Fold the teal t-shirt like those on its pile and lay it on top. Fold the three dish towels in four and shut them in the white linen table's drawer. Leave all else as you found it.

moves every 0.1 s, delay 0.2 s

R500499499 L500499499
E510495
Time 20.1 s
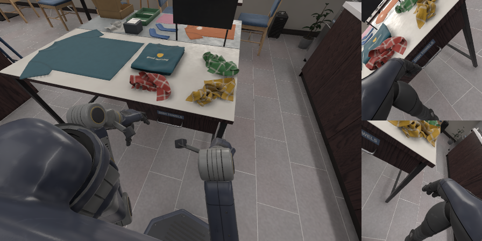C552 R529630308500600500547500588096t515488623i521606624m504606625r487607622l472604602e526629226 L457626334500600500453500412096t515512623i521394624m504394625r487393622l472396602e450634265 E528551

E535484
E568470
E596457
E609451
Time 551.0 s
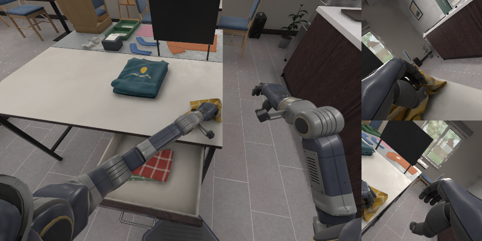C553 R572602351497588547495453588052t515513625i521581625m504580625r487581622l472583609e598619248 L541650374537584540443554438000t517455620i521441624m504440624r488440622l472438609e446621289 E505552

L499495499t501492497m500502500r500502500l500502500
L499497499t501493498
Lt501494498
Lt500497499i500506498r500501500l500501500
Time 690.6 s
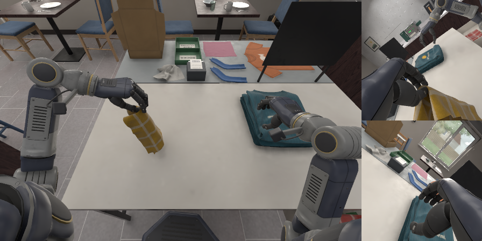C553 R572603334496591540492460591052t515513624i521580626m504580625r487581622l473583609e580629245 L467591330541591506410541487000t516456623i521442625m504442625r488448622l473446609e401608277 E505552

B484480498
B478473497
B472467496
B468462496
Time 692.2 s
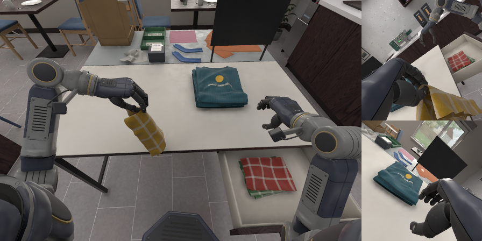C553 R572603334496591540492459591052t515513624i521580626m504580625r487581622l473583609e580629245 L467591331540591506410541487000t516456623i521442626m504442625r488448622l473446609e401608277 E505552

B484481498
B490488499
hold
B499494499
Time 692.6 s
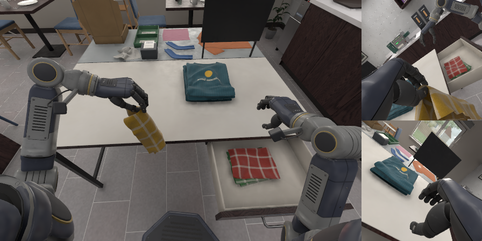C553 R572603334496591540492459591052t515513624i521580626m504580625r487581622l473583609e579629246 L467591331540591506410541487000t516456623i521442626m504442625r488448622l473446609e400608278 E505552

B499484497
B498471496
B497460495
B497451494
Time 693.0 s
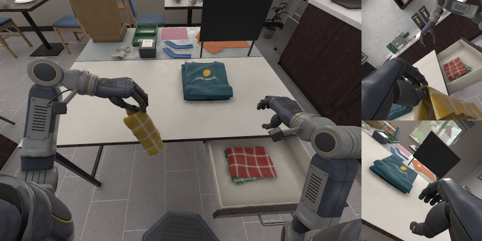C553 R573602334497592540492460591052t515513624i521580626m504580625r487581622l473583609e583629244 L467592331541591506410542487000t516456623i521442626m504442625r488448622l473446609e404608276 E505552

B496444493
B496439492
B495437491
B496437491
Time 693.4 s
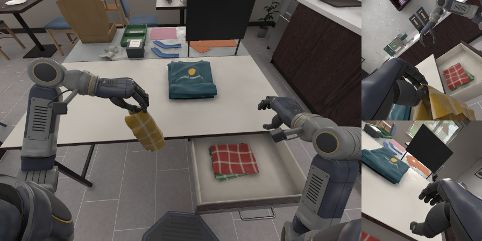C553 R573603334496591540492459591052t515513624i521580626m504580625r487581622l473583609e580629245 L467591330540591506410541487000t516456623i521442626m504442625r488448622l473446609e401608277 E505552

B496438492
B496442493
B496448493
B497456494
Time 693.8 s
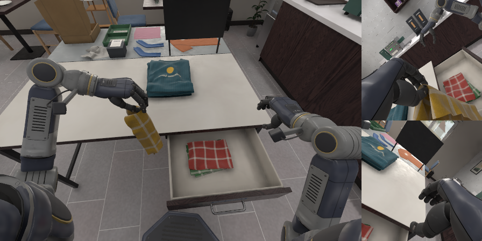C553 R572603334496591540492459591052t515513624i521580626m504580625r487581622l473583609e580629245 L467591331541591506410541487000t516456623i521442626m504442625r488448622l473446609e401608277 E505552

B498466495
B498477497
B499488498
hold
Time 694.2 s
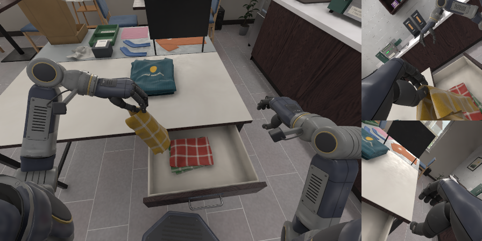C553 R572603334496591540492459591052t515513624i521580626m504580625r487581622l473583609e579629245 L466591331540591506410541487000t516456623i521442626m504442625r488448622l473446609e400608277 E505552

hold
hold
hold
hold
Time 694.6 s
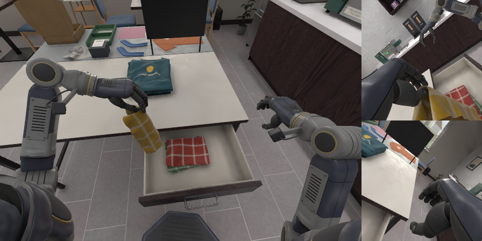C553 R572603334496591540492459591052t515513624i521580626m504580625r487581622l473583609e580629245 L466591331540591506410541487000t516456623i521442626m504442625r488448622l473446609e401608277 E505552

hold
hold
hold
hold
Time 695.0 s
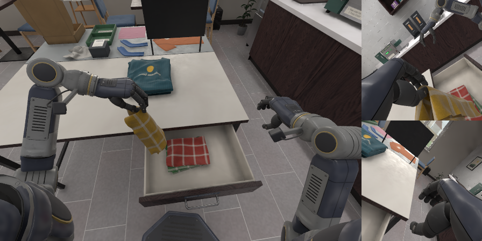C553 R572603334496591540492460591052t515513624i521580626m504580625r487581622l473583609e580629245 L467591331541591506410541487000t516456623i521442626m504442625r488448622l473446609e401608277 E505552

hold
hold
hold
hold
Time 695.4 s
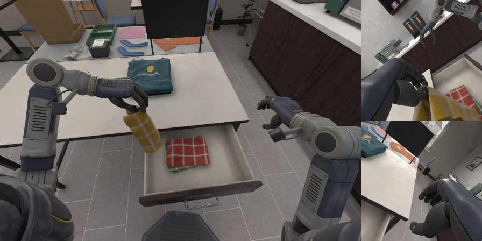C553 R572603334496591540492460591052t515513624i521580626m504580625r487581622l473583609e580629245 L467591331541591506410541487000t516456623i521442626m504442625r488448622l473446609e401608277 E505552

hold
hold
hold
hold
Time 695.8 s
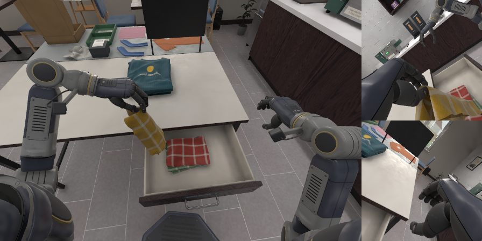C553 R572603334496591540492460591052t515513624i521580626m504580625r487581622l473583609e580629245 L467591331541591506410541487000t516456623i521442626m504442625r488448622l473446609e401608277 E505552

hold
hold
hold
hold
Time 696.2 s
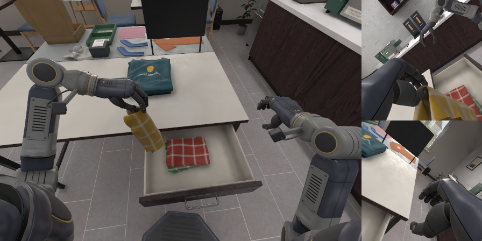C553 R572603334496591540492460591052t515513624i521580626m504580625r487581622l473583609e580629245 L467591331541591506410541487000t516456623i521442626m504442625r488448622l473446609e401608277 E505552

hold
hold
hold
hold
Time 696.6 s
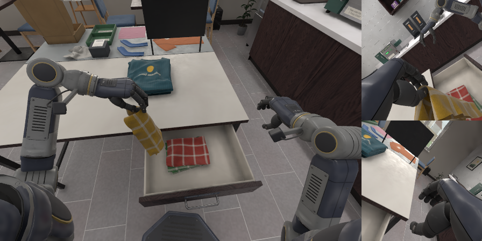C553 R572603334496591540492460591052t515513624i521580626m504580625r487581622l473583609e580629245 L467591331541591506410541487000t516456623i521442626m504442625r488448622l473446609e401608277 E505552

hold
hold
hold
hold
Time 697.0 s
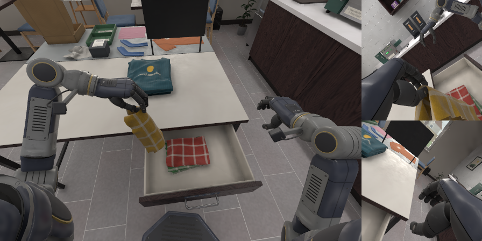C553 R572603334496591540492460591052t515513624i521580626m504580625r487581622l473583609e580629245 L467591331541591506410541487000t516456623i521442626m504442625r488448622l473446609e401608277 E505552

hold
hold
hold
hold
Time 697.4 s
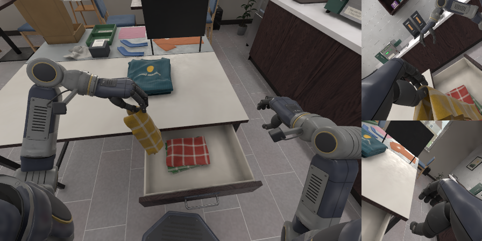C553 R572603334496591540492460591052t515513624i521580626m504580625r487581622l473583609e580629245 L467591331541591506410541487000t516456623i521442626m504442625r488448622l473446609e401608277 E505552

hold
hold
hold
hold
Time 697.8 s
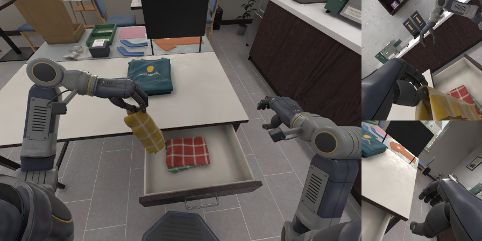C553 R572603334496591540492460591052t515513624i521580626m504580625r487581622l473583609e580629245 L467591331541591506410541487000t516456623i521442626m504442625r488448622l473446609e401608277 E505552

hold
hold
hold
hold
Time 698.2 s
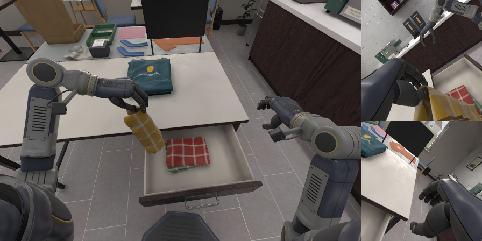C553 R572603334496591540492460591052t515513624i521580626m504580625r487581622l473583609e580629245 L467591331541591506410541487000t516456623i521442626m504442625r488448622l473446609e401608277 E505552

hold
hold
hold
hold
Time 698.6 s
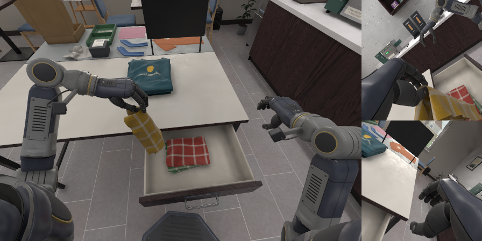C553 R572603334496591540492460591052t515513624i521580626m504580625r487581622l473583609e580629245 L467591331541591506410541487000t516456623i521442626m504442625r488448622l473446609e401608277 E505552

hold
hold
hold
hold
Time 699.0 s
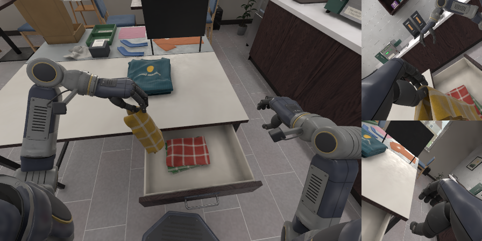C553 R572603334496591540492460591052t515513624i521580626m504580625r487581622l473583609e580629245 L467591331541591506410541487000t516456623i521442626m504442625r488448622l473446609e401608277 E505552

hold
hold
hold
L502504500500500502500
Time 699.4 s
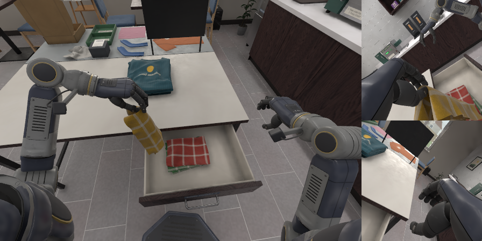C553 R572603334496591540492460591052t515513624i521580626m504580625r487581622l473583609e580629245 L467591331541591506410541487000t516456623i521442626m504442625r488448622l473446609e401608277 E505552

L505509500500500504500
L508513500499500506500
L509517501499500508500
L510520501499500509500
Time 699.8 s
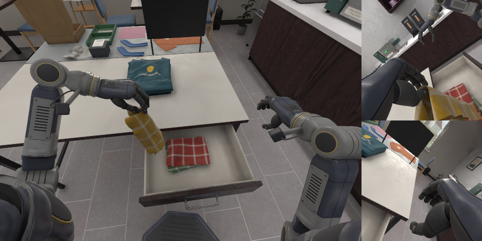C553 R572603334496591540492460591052t515513624i521580626m504580625r487581622l473583609e580629245 L468593331538592506409538487000t516456623i521442626m504442625r488448622l473446609e402608277 E505552

L510521501499500508500
L509521501499500508500
L508521501499499509500m500506497
L508521501499499509500e501498504
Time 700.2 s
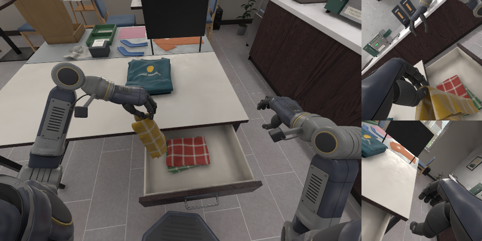C553 R572603334496591540492460591052t515513624i521580626m504580625r487581622l473583609e580629245 L471602332526596503405526486000t516457623i521442625m504442625r488448622l473446609e403608279 E505552

L509522500500500508500e501498504
L508522500500500508500
L508522500499500508500
L507523500499500508500
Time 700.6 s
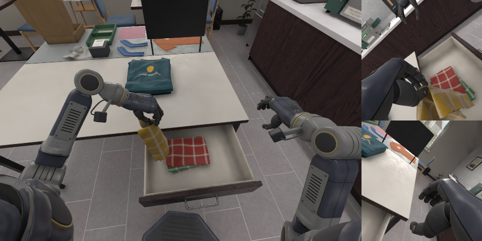C553 R572603334496591540492460591052t515513624i521580626m504580625r487581622l473583609e580629245 L475612333513599502402513485000t516457623i521442625m503443625r488448622l473446609e404608280 E505552

L506524500499500508500
L506525500499500507500
L506525499499500507500
L506524499500500507500
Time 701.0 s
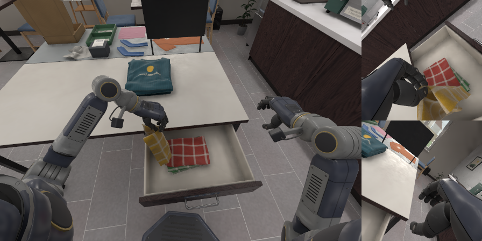C553 R572602334496591540492460591052t515513624i521580626m504580625r487581622l473583609e580629245 L477623333501600500401501485000t516457623i521442625m503443625r488448622l473446609e406609282 E505552

L507524500500500507500
L509523501499500505500
L511522501499500504500e506501505
L512522501500500504500
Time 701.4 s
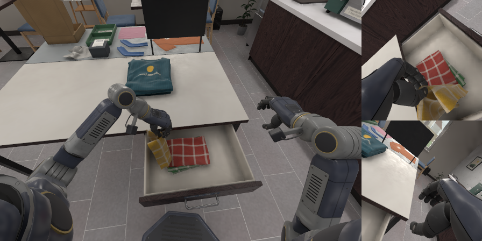C553 R572602334496591540492460591052t515513624i521580626m504580625r487581622l473583609e580629245 L479633333491600499401491485000t516457623i521442625m503443625r488448622l473446609e409610283 E505552

L513522501500500504500
L515522501500500504500
L517521502500500504500
L517520502500500504500
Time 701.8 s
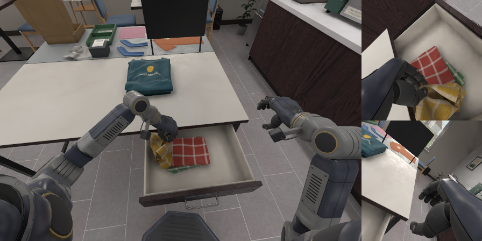C553 R572603334496591540492460591052t515513624i521580626m504580625r487581622l473583609e580629245 L485644334483599497402483485000t516456623i521442625m504444624r488448622l473446609e412611286 E505552

L517519502500500503500
L518517502500500503500
L518516502500500503500
L519516503500500504500
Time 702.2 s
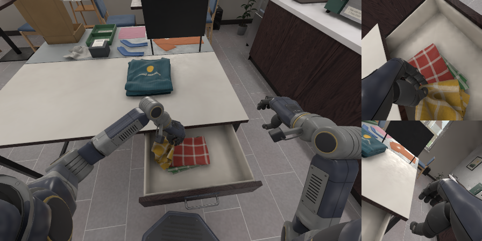C553 R572603334496591540492460591052t515513624i521580626m504580625r487581622l473583609e580629245 L492654335477597497404477486000t516456623i521442625m504444624r488448622l473446609e418612290 E505552

L520515503500500503500
L521514503500500503500
L522513503500500503500e520493514
L522513503500500503500
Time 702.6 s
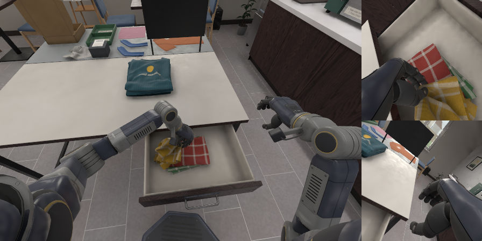C553 R572603334496591540492460591052t515513624i521580626m504580625r487581622l473583609e580629245 L500661337472596496405472486000t516456623i521442625m504444624r488448622l473446609e426611295 E505552

L522513503500500503500
L522512503500500503500
L522511503500500503500
L523511503500500504500
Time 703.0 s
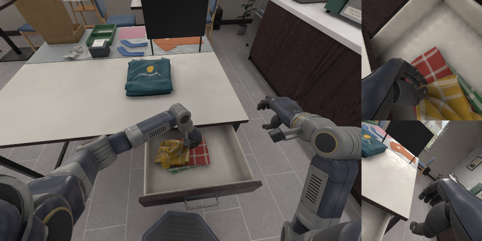C553 R572603334496591540492460591052t515513624i521580626m504580625r487581622l473583609e580629244 L510668339467594495407467486000t516456623i521442625m504444624r488448622l473446609e436609301 E505552

L523511503500500504500
L518508503500500503500
L512505501
L506502501500500500500
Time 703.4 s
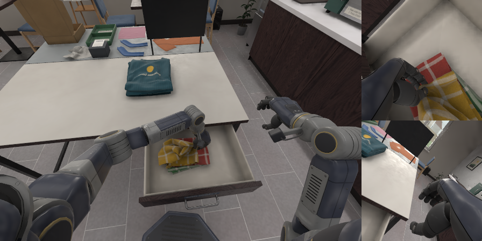C553 R572603334496591540492460591052t515513624i521580626m504580625r487581622l473583609e580629244 L520673340461592494409461486000t516456623i521442625m504444624r488448622l473446609e449606305 E505552

hold
hold
hold
hold
